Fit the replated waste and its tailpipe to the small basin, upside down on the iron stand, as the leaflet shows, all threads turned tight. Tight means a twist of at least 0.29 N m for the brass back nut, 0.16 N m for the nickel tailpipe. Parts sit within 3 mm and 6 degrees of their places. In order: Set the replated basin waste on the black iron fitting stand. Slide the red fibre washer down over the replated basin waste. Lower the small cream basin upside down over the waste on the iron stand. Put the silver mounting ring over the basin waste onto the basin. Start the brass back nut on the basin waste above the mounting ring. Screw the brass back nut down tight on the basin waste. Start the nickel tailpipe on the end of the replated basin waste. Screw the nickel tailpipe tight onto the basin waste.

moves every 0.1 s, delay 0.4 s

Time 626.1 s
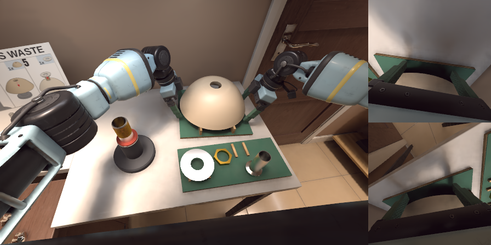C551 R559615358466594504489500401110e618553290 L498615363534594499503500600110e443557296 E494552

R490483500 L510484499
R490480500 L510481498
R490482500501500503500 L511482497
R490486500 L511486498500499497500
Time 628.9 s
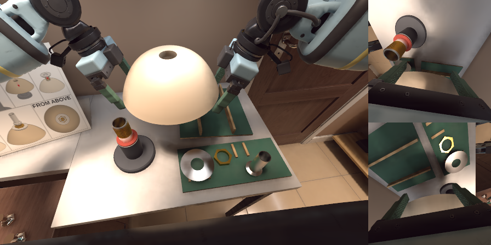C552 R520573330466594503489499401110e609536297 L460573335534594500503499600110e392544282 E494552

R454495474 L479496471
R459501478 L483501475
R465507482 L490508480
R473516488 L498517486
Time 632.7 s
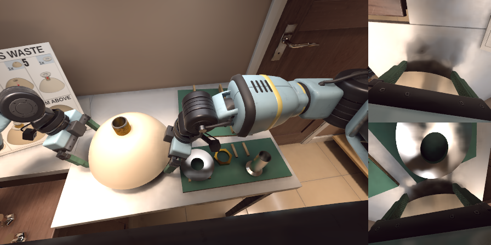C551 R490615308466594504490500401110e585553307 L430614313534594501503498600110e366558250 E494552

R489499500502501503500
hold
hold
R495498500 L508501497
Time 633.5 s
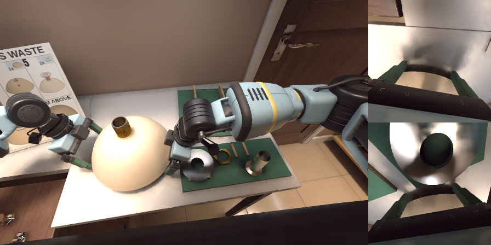C551 R489618308465593505490501401110e585556306 L430618314535594502503497600110e366560250 E494552

R504473500 L495479500
R505474499500499499500 L494471501
R508479496500496498500 L491465501
R511488493499490494500 L481466501e494485492
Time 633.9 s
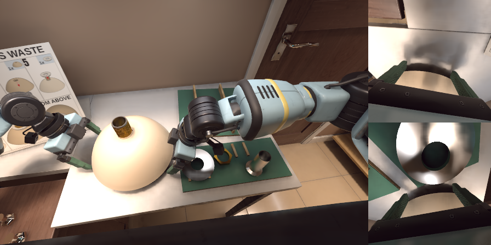C551 R492614308463593506489502401110e588553306 L428615313537593501503498600110e365560249 E494552

R515498491499483489500 L470470501e493484489
R520506490500478485500 L463475502
R524510488501475484500 L462478502500500499500
R524510488503476485500 L465479502
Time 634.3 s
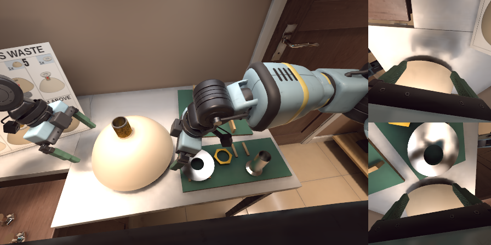C551 R495604306465594504494502400110e591547306 L424602314537593501503498600110e364556247 E494552

R522509490504480486500 L471483502
R516507494503485490500 L479488502
R510505496502490494500e495493501 L486492501
R506502498501495496500e497494501 L493496500
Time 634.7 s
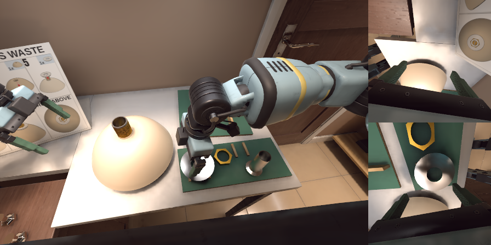C551 R504607302486599497528501404110e589543306 L408591314538593501503498600110e361550242 E494552

hold
R500500500500500500500
hold
hold
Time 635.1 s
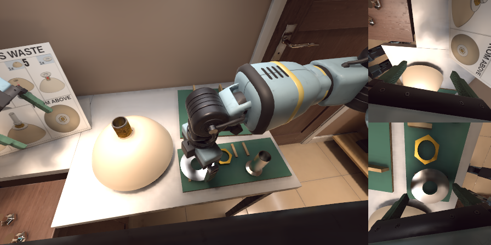C551 R511610299500600500547500412110e586541307 L400586315538593501503498600110e360548240 E494552

R500507500
R500514500500501501500
R500514500
R500510500
R500505500
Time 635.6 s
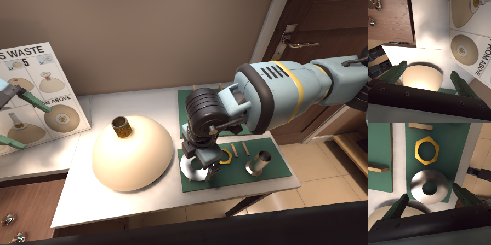C551 R511610299500600500548500412110e586540307 L400586315538593501503498600110e360548240 E494552

hold
R500500500
R500500500500500500485
hold
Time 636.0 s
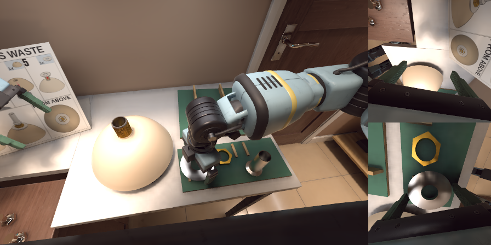C551 R511615299499600500547500412110e586544307 L400586315538593501503498600110e360548240 E494552

hold
hold
hold
hold
R500488500
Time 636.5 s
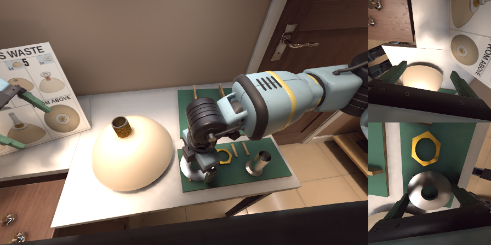C551 R511615299499600500547500412103e586544307 L400586315538593501503498600110e360548240 E494552

R500475500
R499463500
R498456500
R493453502e495472499
R486454503500498500500e488473500
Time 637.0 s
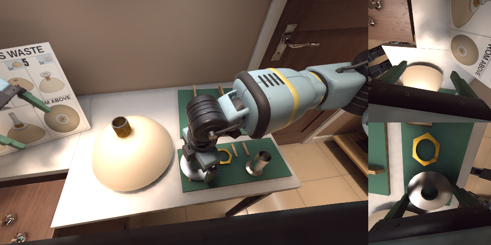C551 R511612299499600500547500412103e586543307 L400586315538593501503498600110e360548240 E494552

R476459505500491500500e478478502
R468465508500484500500e469482503
R462473509500482500500e461487503
R458478510500482500500
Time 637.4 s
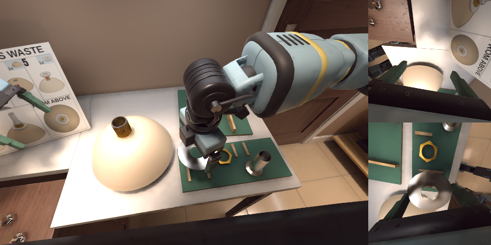C551 R509593300499600500547500412103e586532307 L400586315538593501503498600110e360548240 E494552

R456484511500483500500
R456486511500483500500
R455488511501482501500
R455492510501483501500 L500499500
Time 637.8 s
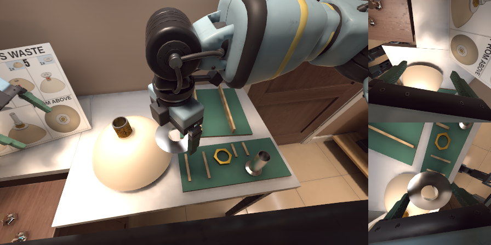C551 R494580304500600500567500425103e573526308 L400587315538593501503497600110e360549241 E494552

R460497509501485501500
R466500509501487500500
R476501507500491500500
R484500505500495501500
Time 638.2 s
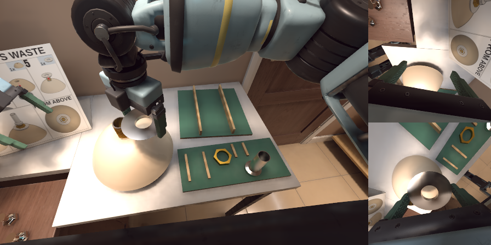C551 R474574309500600499584500446103e553524308 L400587315538593501503498600110e360548241 E494552

R492500503501497501500
hold
hold
hold
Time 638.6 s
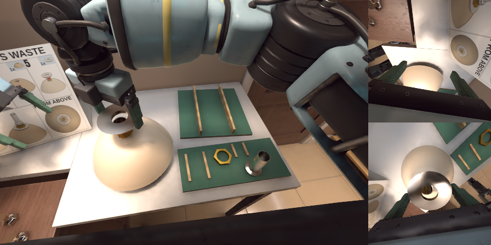C551 R461574312500600499592500461103e538525304 L400587315538593501503498600110e360548241 E494552

hold
R500503500
R500507500
R500509500
R500509500
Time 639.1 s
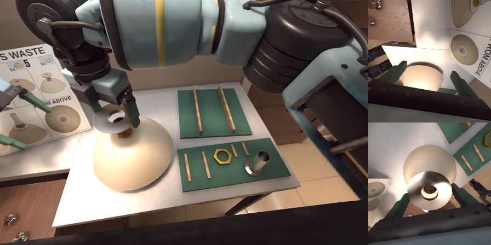C551 R459574312499600500593501463103e536526304 L400587315538593501503498600110e360548241 E494552

R500512500
R500515500
R501520500
R501523500
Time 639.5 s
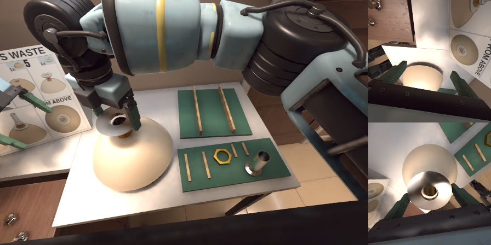C551 R459577312500600500593500463103e536527304 L400587315538593501503498600110e360548241 E494552

R500519500
R500512500
hold
R500500500
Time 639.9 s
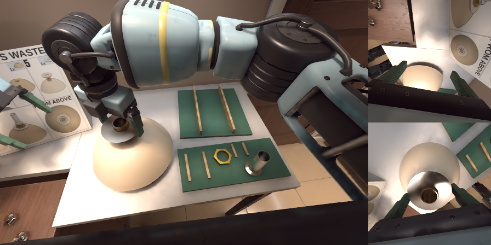C551 R459586312500600500593500463103e536531305 L400587315538593501503498600110e360548241 E494552

R500499500
hold
hold
R500500500500500500510
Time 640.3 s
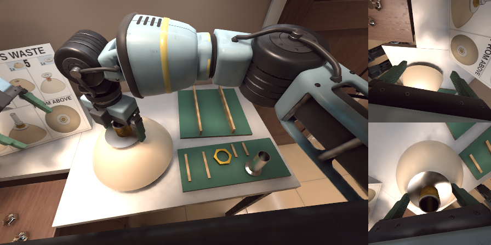C551 R459590312499600500593500463103e536534305 L400587315538593501503498600110e360548241 E494552

hold
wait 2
R500493500
R500480500
R501470499
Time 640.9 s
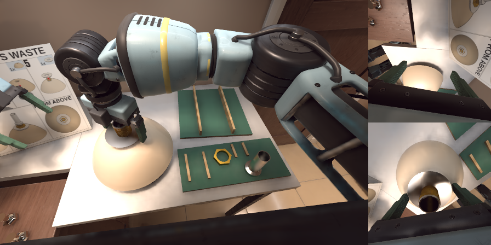C551 R459590312499600500593501463110e536534305 L400587315538593501503498600110e360548241 E494552

R503466499
R509472500500500500460
R521485499500500500460
R534498498500501500461
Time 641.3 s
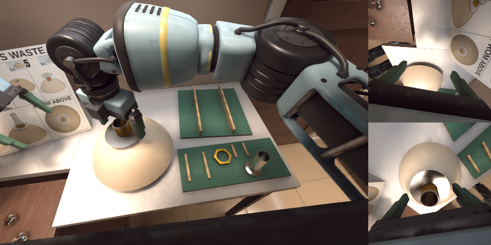C551 R459584312499600500593501463110e536532305 L400587315538593501503498600110e360548241 E494552

R544506497e545500510
R550510497e549500508
R552512496499501499500
R553511496
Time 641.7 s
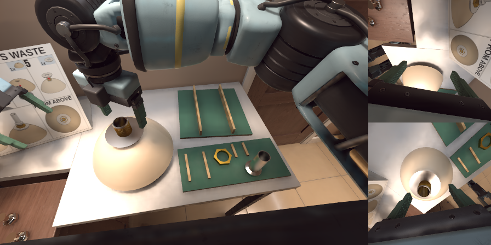C551 R466575312499600500593501463086e541526305 L400587315538593501503498600110e360548241 E494552

R553512496
R553513496500501499500
R553513496
R552514497
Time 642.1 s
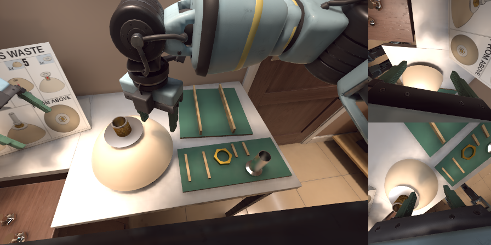C551 R488578310499600500592501461068e563526309 L400586315538593501503498600110e360548240 E494552

R550517497e548508484
R545525497500501499500
R537535497
R526541499
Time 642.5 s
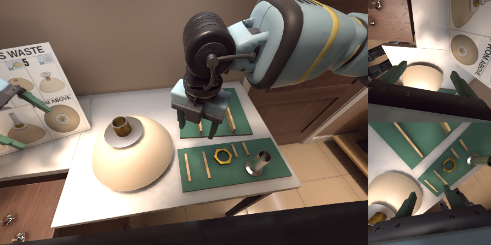C551 R511584308500600500592500461068e586530306 L400586315538593501503498600110e360548240 E494552

R514541500
R506535500
R502525500
R500514500
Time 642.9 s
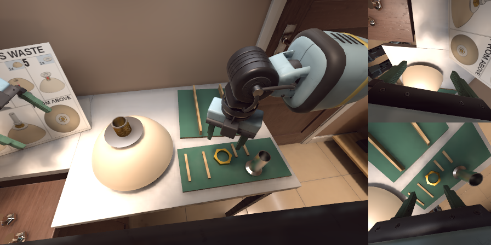C551 R530597307500600500592500460068e605536299 L400586315538593501503498600110e360548240 E494552

R500506500
R500501500
hold
hold
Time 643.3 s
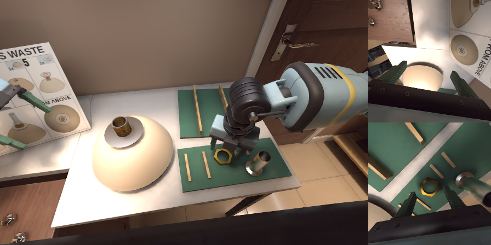C551 R532610306500600500592500460068e608545298 L400586315538593501503498600110e360548240 E494552

hold
R499509500500501500500
R498518500e499507501
R499518500e498506501
R500512500
R500506500
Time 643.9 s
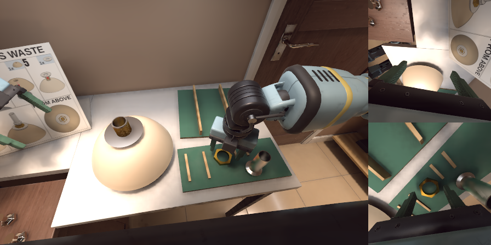C551 R532611306500600500592500460068e608545298 L400586315538593501503498600110e360548240 E494552

R500502500
hold
R500500500500500500475
hold
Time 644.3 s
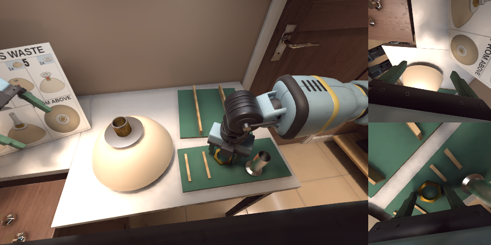C551 R532618306500600500591500459068e607548298 L400586315538593501503498600110e360548240 E494552

hold
hold
hold
hold
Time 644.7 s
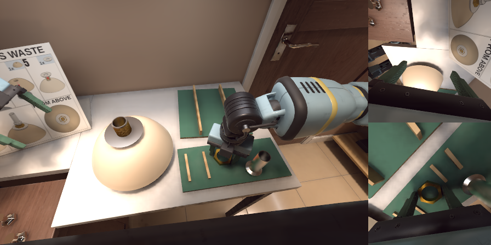C551 R532618306500600500591500459054e607549298 L400586315538593501503498600110e360548240 E494552

R499489500
R495478500500498501500
R485473501500491501500
R474473502500483500500
R466472503500477499500
R462472503500475500500
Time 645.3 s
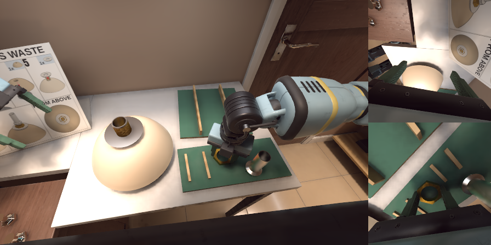C551 R532617306500600500591500459051e607548298 L400586315538593501503498600110e360548240 E494552

R460471503500474500500e462483514
R460471503500474500500e460483512
R460472503500474500500e460485509
R460471503500474501500e461485506
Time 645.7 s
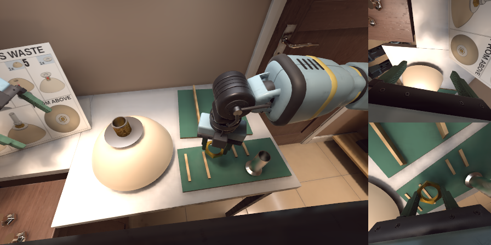C551 R522605307500600500598500482051e598542303 L400586315538593501503498600110e360548240 E494552

R461471503500474501500
R461472503500474500500
R460474503501474500500
R459476503501474500500
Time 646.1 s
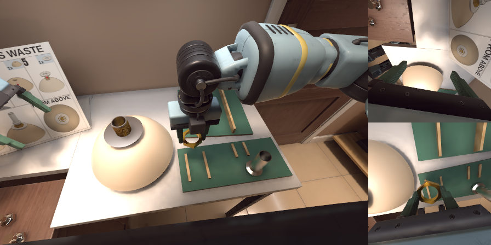C551 R504591309500600500598500522051e581535308 L400586315538593501503498600110e360548240 E494552

R457481503500474500500
R456488503500474501500
R459495503501477501500
R465499503501481500500
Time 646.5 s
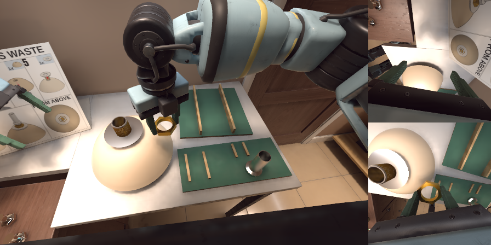C551 R486579310500600500581500558051e563529309 L400586315537593501503498600110e360548240 E494552

R475500502500486500500
R484501501500491501500
R492501501
hold
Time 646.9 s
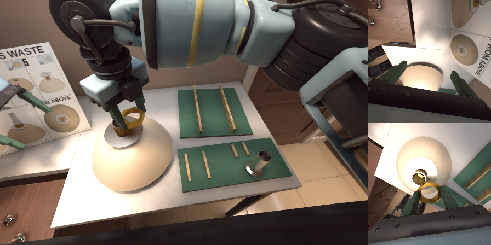C551 R467574312500600499553500585051e544527306 L400586315537593501503498600110e360548240 E494552

hold
hold
hold
R501503500500492500500
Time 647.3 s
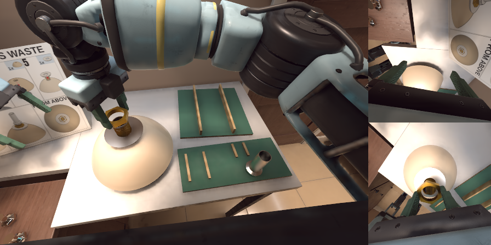C551 R459574312500600499540501592051e535528304 L400586315538593501503498600110e360548240 E494552

R502506500500485500500
R501507500500489500500
R500507500500495500500
R500508499
R500509499
